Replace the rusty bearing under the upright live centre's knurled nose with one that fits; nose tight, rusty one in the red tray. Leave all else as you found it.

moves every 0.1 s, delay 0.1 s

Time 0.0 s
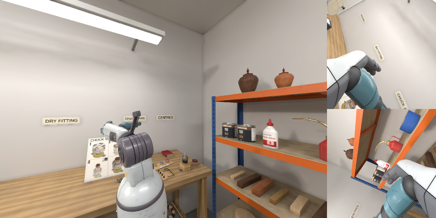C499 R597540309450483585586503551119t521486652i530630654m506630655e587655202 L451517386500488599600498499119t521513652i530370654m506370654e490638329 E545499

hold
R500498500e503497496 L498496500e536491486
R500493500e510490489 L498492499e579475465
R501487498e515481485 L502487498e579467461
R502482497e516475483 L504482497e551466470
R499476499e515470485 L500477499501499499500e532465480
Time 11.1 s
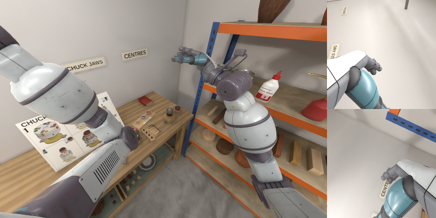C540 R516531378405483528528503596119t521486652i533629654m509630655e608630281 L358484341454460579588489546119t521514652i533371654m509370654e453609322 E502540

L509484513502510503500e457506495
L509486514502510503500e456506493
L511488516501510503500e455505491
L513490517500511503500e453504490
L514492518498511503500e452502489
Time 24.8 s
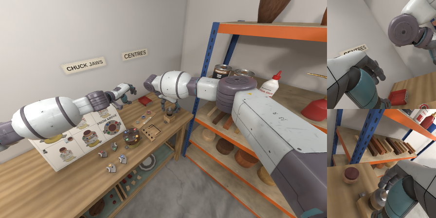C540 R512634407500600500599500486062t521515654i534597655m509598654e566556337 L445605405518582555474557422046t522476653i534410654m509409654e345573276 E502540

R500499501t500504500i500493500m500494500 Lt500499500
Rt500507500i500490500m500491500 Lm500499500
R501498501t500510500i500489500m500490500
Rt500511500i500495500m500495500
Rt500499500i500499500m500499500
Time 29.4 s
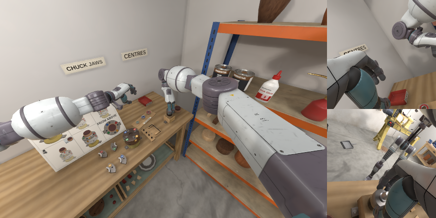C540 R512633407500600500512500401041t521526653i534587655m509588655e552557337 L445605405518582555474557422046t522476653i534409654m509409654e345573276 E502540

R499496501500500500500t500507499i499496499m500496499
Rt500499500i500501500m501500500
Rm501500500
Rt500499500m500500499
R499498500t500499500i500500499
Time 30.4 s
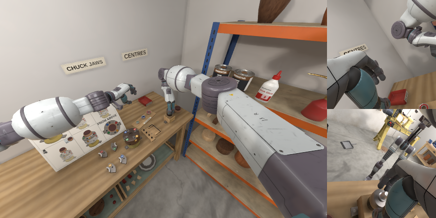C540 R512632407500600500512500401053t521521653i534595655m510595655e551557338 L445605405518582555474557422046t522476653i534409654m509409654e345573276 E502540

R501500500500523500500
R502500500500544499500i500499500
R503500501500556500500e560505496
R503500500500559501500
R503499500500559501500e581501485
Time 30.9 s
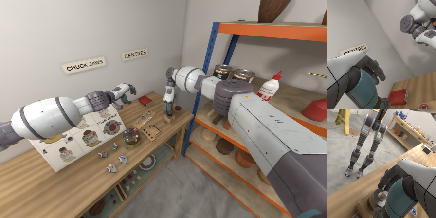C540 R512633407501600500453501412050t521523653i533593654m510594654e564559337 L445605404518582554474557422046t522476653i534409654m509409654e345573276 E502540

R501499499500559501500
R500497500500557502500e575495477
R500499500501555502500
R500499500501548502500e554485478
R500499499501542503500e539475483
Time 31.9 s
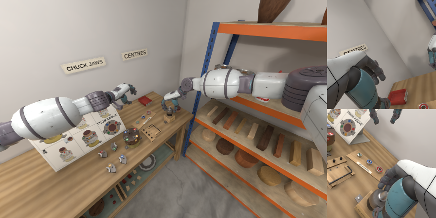C540 R512633407500600500413501549050t521523653i533593654m510594654e612542323 L445605404518582555474557422046t522476653i534409654m509409654e345573276 E502540

R500500499500522500500
R500500499500522500500e491472501
R500500500500523500500e493482501
R499499500501523500500
R500501500500523500500
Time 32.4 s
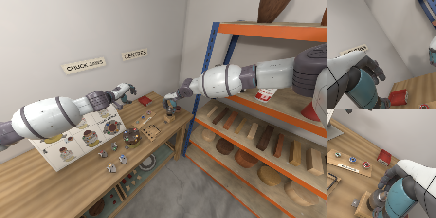C540 R513633407500600500439500579051t521522653i533593654m510594654e609528323 L445605405518582555474557422046t522476653i534409654m509409654e345573276 E502540

R500500500500524499500
R500500501500528499500e494505504
R499500500500535500500
R499501500500542500500e480506511
R498500500500549499500
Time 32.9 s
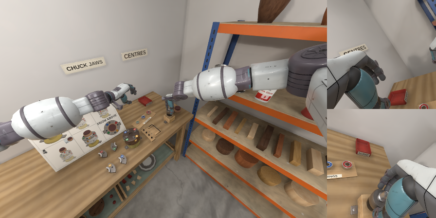C540 R513633407499600499486501599051t521522653i533593654m510594654e606529325 L445605405518582555474557422046t522476653i534409654m509409654e344573276 E502540

R498500500500555498500e456506519
R499501500500558498500t501501500e449509520
R499501500500559498500e445512519
R499502499499559498500
R499502499498559498500t501502500e447521513
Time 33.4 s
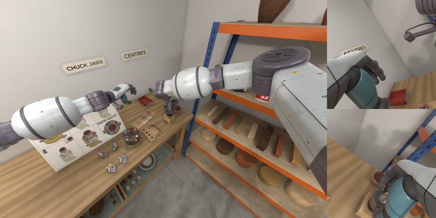C540 R513633407499600501574500567052t521521653i533593654m510594654e587533333 L445605405518582555474557422046t522476653i534409654m509409654e345573276 E502540

R499502499498558499500t501502500
R499501499498557499500t501502500
R499502498498540499500t501502500e467521504
R499501498498518499500t500501500
R500500499499504499500
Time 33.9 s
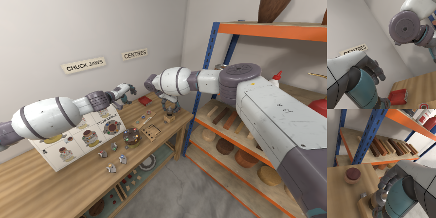C540 R513634407499600501599501489050t522523653i533593654m510594654e566546338 L445605404518582554474557422046t522476653i534409654m509409654e345573276 E502540

R501502498t500499500
Rt500501500m500499500
Rt499500500i500496500m500495500
hold
Ri500496500m500495500
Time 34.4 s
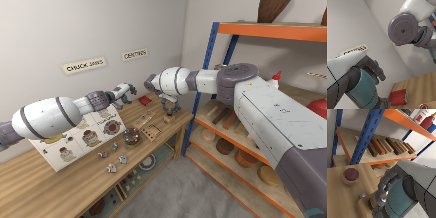C540 R512634407500600500599500485047t521523653i533591654m510591654e564546338 L445605405518582555474557422046t522476653i534409654m509409654e345573276 E502540

Ri500496500m499500500
Rt501513498i500495499m499495498
Rt502529494i499489498m499487496
Rt504542487i498482495m499481493
R500500500500498500500t503539488
R500499500500481500500t503537489m500481494
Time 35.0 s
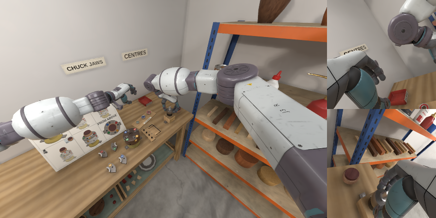C540 R512634407500600500599500486041t522527653i534588654m508589654e564546338 L445605405518582555474557422046t522476653i534409654m509409654e345573276 E502540

R501499500500460500500t503534490i498483496m500482495e529479497
R501499500501446501500t502530491i498484496m500483495
R501499500501442501500t502527493i498487497m500486496e547473490
R501499501500441501500t501524494i498489497m500488496
R501499501500441501500t501522495i499490498m500489497e552480484
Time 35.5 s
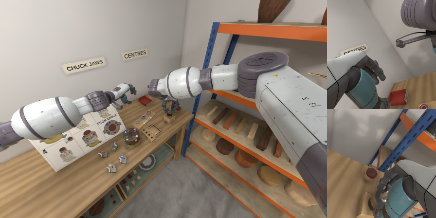C540 R512634407501600500580500559041t522526653i534587654m509588654e578537336 L445605405518582555474558422046t522476653i534409654m509409654e345573276 E502540

R501499501500442501500t501521495i499491498
R501499501501442502500m500490497e552489480
R502499501501446502500t501522495
R502499501500452502500t501524495i499490498m500489497e534493484
R501499501500458502500t500525494m499488496e522491488
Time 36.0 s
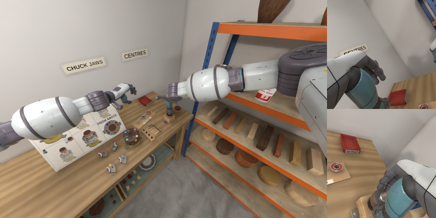C540 R512634407502600500494500600041t523526653i534587654m509588654e601530327 L445605405518582555474557422046t522476653i534409654m509409654e344573276 E502540

R501499501500466502500t500526494i498488497e510485493
R501499501500474502500
R501499502499478501500
R501499502499479501500e499493499
R501499502500479501500e503504499
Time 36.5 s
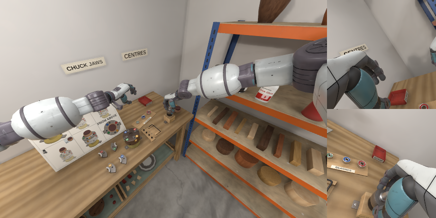C540 R512634406501600500444501583041t523526653i534587654m508588654e607525324 L445605404518582555474557422046t522476653i534409654m509409654e345573276 E502540

R501499502500479501500e513524497
R502499502500479501500
R502499502500478501500t499526494
R501499502500477500500
R501499503499477500500
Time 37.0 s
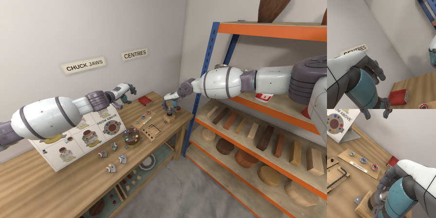C540 R512634406500600501417500556041t523526653i534588654m508588654e611535323 L445605404518582555474557422046t522476653i534409654m509409654e344573276 E502540

R501499503499474501500
R501499502499469501500e490534505
R501499502500465501500t498525494m501488497
R501499502500460500500e469524513
R501499502499454500500
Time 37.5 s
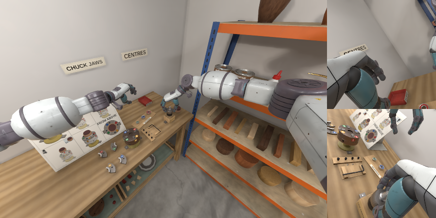C540 R512633406500600501400500505041t522526653i534588654m509589655e609552324 L445604404518582555474557422046t522476653i534409654m509409654e344573276 E502540

R501499502499448500500t498523495e440512523
R500498502499444500500
R500498502500442499500e421500523
R499498502500442499500t499521495i498488498m499487496
R499497501500442498500
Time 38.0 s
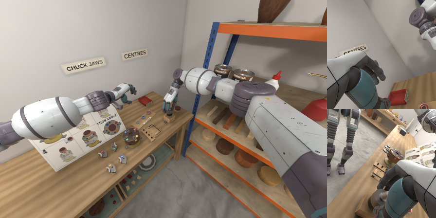C540 R513633407499600501438500422041t521527653i534588654m510589655e581559334 L445605405518582555474557422046t522476653i534409654m509409654e345573276 E502540

R499497501500442498500e429492508
R499496501500448498500t500519496i498489498m500488496
R499496500500469498500i499490498
R499496500500489498500t500518496
Rm500489497
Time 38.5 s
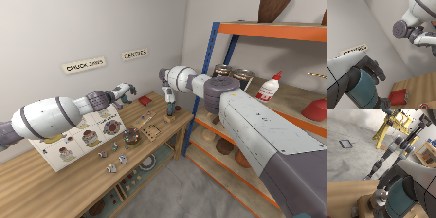C540 R513633407499600500511500401042t521526653i534588655m509589655e554557338 L446605405518582555474557422046t522476653i534409654m509409654e345573276 E502540

R499496500500500499500t500518496
Ri498491498
R499497500t500517497
Rt500511498i499494499m500493498
Rt500503500i500498500m500498500
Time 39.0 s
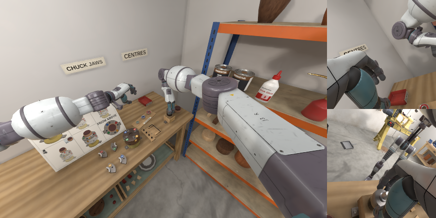C540 R513633407500600500512500401042t520526653i534588655m510589655e552557337 L445605405518582555474557422046t522476653i534409654m509409654e345573276 E502540

Rt500499500i501500500m500501500
Ri500501500
Rt500499500
R500500500i499501500m500500499
Rt500497500i500503500m500504500
Rt500496499i500504499
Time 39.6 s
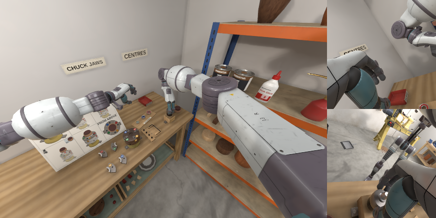C540 R512632407500600500512500401046t521524654i534590655m510591655e552557338 L445605405518582555474557422046t522476653i534409654m509409654e345573276 E502540

Rt500497500m500503500
Rt501500500m500500499
R500500500500507500500i499500500
R500500500500527500500t501502500m499499499
R501501500500547500500e543504498
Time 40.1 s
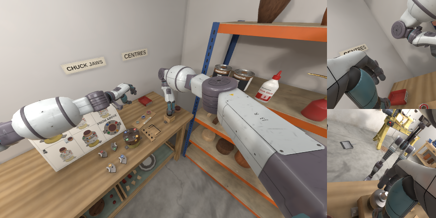C540 R512632407500600500509500400052t521521653i534594654m510594655e552557338 L445605405518582555474557422046t522476653i534409654m509409654e345573276 E502540

R502500500500557500500
R503499500500559501500e576501490
R502498500500559502500
R501498500500559502500e580498479
R500500499500557502500
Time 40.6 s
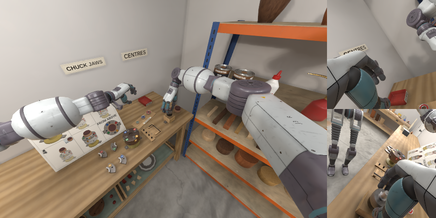C540 R512633407502600500425502434051t521522653i534594654m509594654e581558334 L445605405518582555474557422046t522476653i534409654m509409654e344573276 E502540

R500499499501553502500e564488476
R500499500501547502500e550481480
R500498500501541502500e535471485
R500501499501537502500
R500499500501532501500e514465493
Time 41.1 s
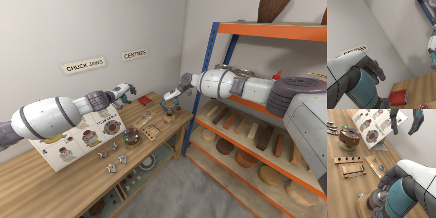C540 R512633407502600499401502516051t521523653i534594654m509594654e608550325 L445605404518582554474557422046t522476653i534409654m509409654e344573276 E502540

R499500499501526501500
R500501499501522501500
R500499500501521500500e492460501
R500500500500521500500
R499499500500521500500
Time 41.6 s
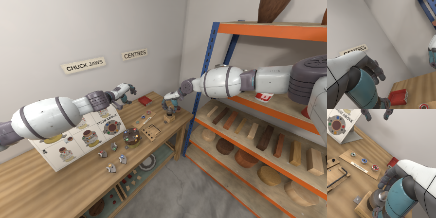C540 R512633407500600500420500560051t521522653i534594654m509594654e610532323 L445605405518582555474557422046t522476653i534409654m509409654e344573276 E502540

R500500499500521500500e486472502
R499499500500520500500e495491501
R500501500500520500500e505508499
R501501501500521500500e506515500
R501499501501521499500
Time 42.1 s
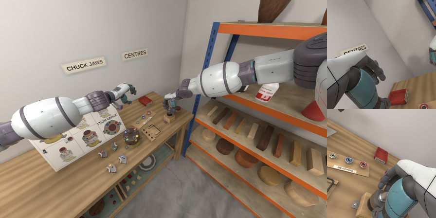C540 R512633407500600499446500584051t521522653i534594654m509594654e606523324 L445605404518582555474557422046t522476653i534409654m509409654e345573276 E502540

R499499500500526499500
R498500499500535500500e488508507
R498500500500543500500
R499501500500550499500e466507516
R499502500500556499500e454507520
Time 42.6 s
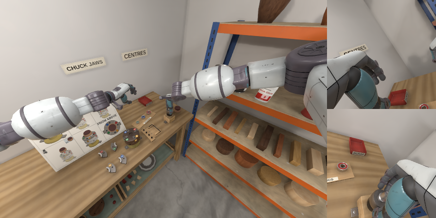C540 R512633407499600500497500600051t521522653i534594654m509594654e603528326 L445605405518582555474557422046t522476653i534409654m509409654e345573276 E502540

R499501500500558498500
R498501500499559498500t500501500e445514518
R499502499499559498500
R499501499499559498500t500502500e447522513
R499503498498558499500
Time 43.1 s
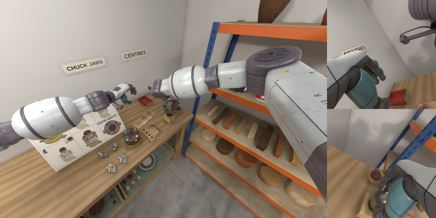C540 R513633408498600501583501555051t521522653i534594654m509594654e580534335 L446605405518582555474558422046t522476653i534409654m509409654e345573276 E502540

R499502499498554499500e456526507
R499501499498536499500
hold
hold
Rt500499500
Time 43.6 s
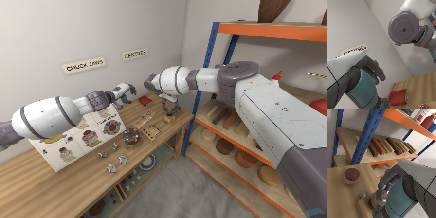C540 R512634407500600500599500485050t521523653i534594654m509594654e564544338 L445605405518582555474557422046t522476653i534409654m509409654e345573276 E502540

hold
hold
Rt500504500i500497500m500497500
Rt500505500i500496500m500496500
Rt500505500i500496500m500496500
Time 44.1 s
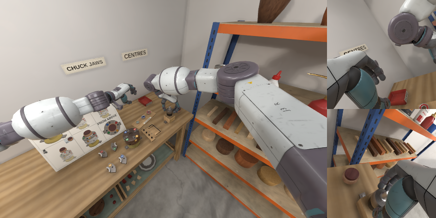C540 R512634407500600500599500486049t521523653i534593654m509593654e563544338 L445605405518582555474557422046t522476653i534409654m509409654e345573276 E502540

Rt500499500i500496500m500496500
Rt501507499i500497500m500497500
Rt502524494i499490498m500491497
Rt504539488i498484496m500485494
Rt504539487i498483495m499483494
R501499500500488500500t503537488i498482495
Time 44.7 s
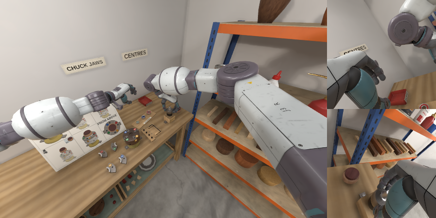C540 R512634407500600500599500486041t522528653i534589654m509589654e563545338 L445605405518582555474557422046t522476653i534409654m509409654e345573276 E502540

R501499501500466500500t503535489i498483496e523482498
R501499501501449500500t503533490i498483496m500484495
R501499500501443501500t503530492i499485497m500486496e545472491
R502499501500441501500t503528493i499487497m500487496
R502499501500441501500t503526494m500488497e551478485
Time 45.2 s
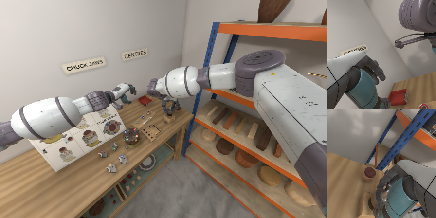C540 R512634407500600500584500554041t521527653i534589654m508589654e576536336 L445604405518582555474558422046t522476653i534409654m509409654e345573276 E502540

R501499501500441501500t503525494i498489498m500489497
R501499501501442501500t502523494i499491498m500491497e552488481
R501499501501445502500t502523495
R501499502500450502500e538494483
R501499502500455502500t502525494i498489498m500490497e526492487
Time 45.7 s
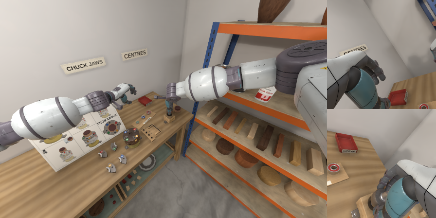C540 R512634407501600500499500600041t522527653i534588654m508589654e599529328 L445605404518582555474557422046t522476653i534409654m509409654e344573276 E502540

R500499502500463502500t501526494e512485492
R500499502500472502500
R500499502500478501500e499489498
R501499502500480501500
R500499502500480501500
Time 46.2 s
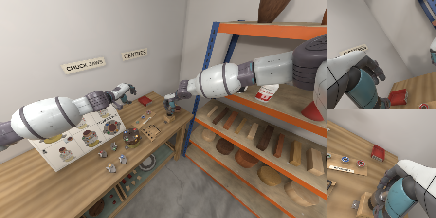C540 R512633406501600500446501584041t522527653i533588655m508589654e606523324 L445604405518582555474557422046t522476653i534409654m509409654e344573276 E502540

R500499502500479501500e510517498
R500499502500478501500
R500499502500478501500t500525494
R500499502500478501500
R500499502500478501500
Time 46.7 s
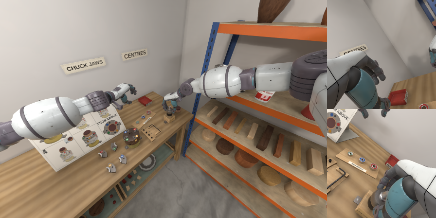C540 R512634407501600500419500559041t522527653i533589655m508589654e610532323 L445605405518582555474557422046t522476653i534409654m509409654e344573276 E502540

R500499502499477501500
R500499502499471501500
R500499502500466501500e485534507
R500499502500462501500
R500499502500457500500e462521517
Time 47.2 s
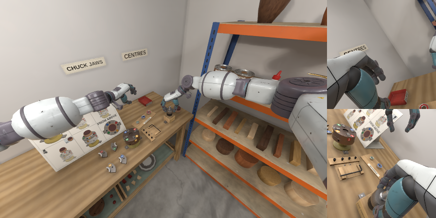C540 R512634407500600501401500512041t522527653i533589655m508589654e610551324 L445605405518582555474557422046t522476653i534409654m509409654e344573276 E502540

R499499502499451500500t500523495
R499498501499446500500t499522495i499488497e435510524
R499498501499443500500
R499497501500442499500e419499521
R498497500500441499500t500521495
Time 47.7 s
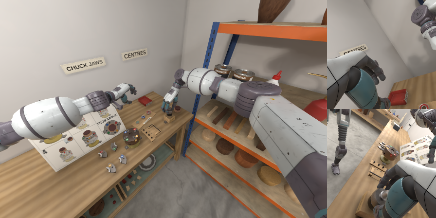C540 R513633407499600501430499429041t521528653i534589655m508590654e584559333 L445605405517582555474557422046t522476653i534409654m509409654e345573276 E502540

R498496500500441499500e425493510
R498496499500442498500e438491506
R499496499500458498500e461491503
R499496499499480498500t501523495
hold
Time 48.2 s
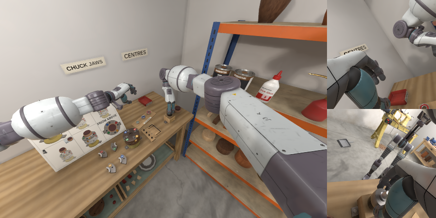C540 R513633407499600500510500401041t521528653i534589654m508590655e554556337 L446605405518582555474557422046t522476653i534409654m509409654e345573276 E502540

hold
R499496499t501520495i499490498m500490497
Rt500509498i499495499m500495498
Rt500499500i499500500m500499500
Ri500501500m500501500
hold
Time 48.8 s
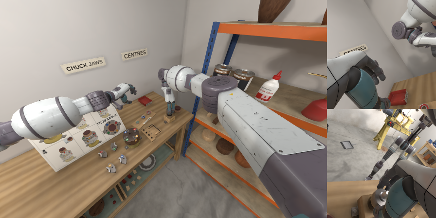C540 R512633407500600500512500401043t521526653i534590655m508590655e551556337 L445605405518582555474557422046t522476653i534409654m509409654e345573276 E502540

R500500499500500500500t500500499i500501500m500501500
Rt500499500i500502500m500502500
Rt500498500i500503500m500503500
Rt500498500i500502500m500502500
R500500500500516500500
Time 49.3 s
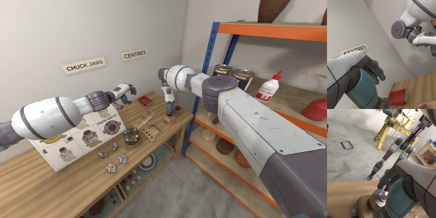C540 R512632407500600500512500401049t521523653i534593655m508593655e552556338 L445605405518582555474557422046t522476653i534409654m509409654e345573276 E502540

R501500500500539500500
R503501501500554500500e554505497
R504500501500559500500
R502498501500559501500t501501500e578500487
R501498500500559502500m501500500
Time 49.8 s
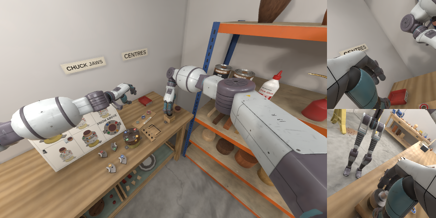C540 R512633407502600500449501414051t521522653i534593655m508594655e569558336 L445605404518582554474557422046t522476653i534409654m509409654e345573275 E502540

R500497500500558502500e577495477
R501499499500556502500
R501498500501551502500e558484477
R500499499501544502500e543475482
R499499499501540502500e529466487
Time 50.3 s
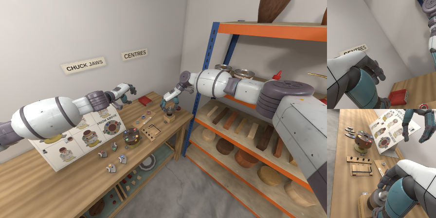C540 R513633407502600499400502495050t521523653i534593655m509594655e603554327 L445605405518582555474557422046t522476653i534409654m509409654e344573276 E502540

R499500499501535501500
R500499500501529501500
R500500500501523501500e501466498
R500501500501521501500
R500499500501521500500
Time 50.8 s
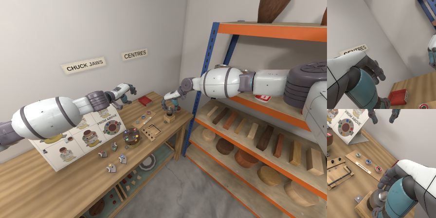C540 R512633407500600499414501550050t521523653i534593655m509594655e611537323 L445605405518582555474557422046t522476653i534409654m509409654e345573276 E502540

R499500500500521500500
R499500499500520500500e480462503
R500500499500520500500e487478502
R500500500500520499500e498496500
R500500501500520499500e506512500
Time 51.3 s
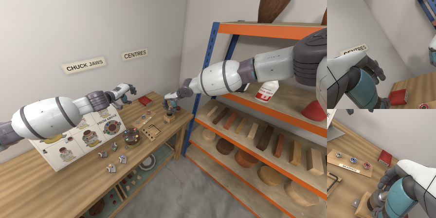C540 R513633407500600500437500578050t521523653i534593655m509594655e604519324 L446605405518582555474557422046t522476653i534409654m509409654e345573276 E502540

R500500501500519500500e510521499
R501500501500520500500e510524500
R500498501501529500500
R499501499500538499500
R498500500500545499500e474508513
